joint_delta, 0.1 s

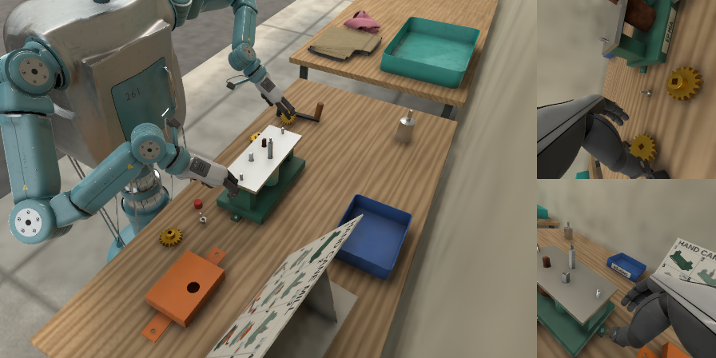R joints 32 35 -33 130 37 -81 52, 441 -105 143, -4 38 -93, 99 15 2, 40, tips 15 19 124, 21 74 125, 4 74 125. L joints 67 85 -100 141 8 -67 54, 362 369 74, 12 47 -87, -95 31 4, 76, tips 15 -1 125, 21 -93 126, 4 -92 126. Torso joints 308. Base. Camera 851 -625 797, -34 64 -69, 88 48 1

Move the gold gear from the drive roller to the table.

R500500500500500500500499t500500500m500499500 L475429493486443363573499t499500500i500500500
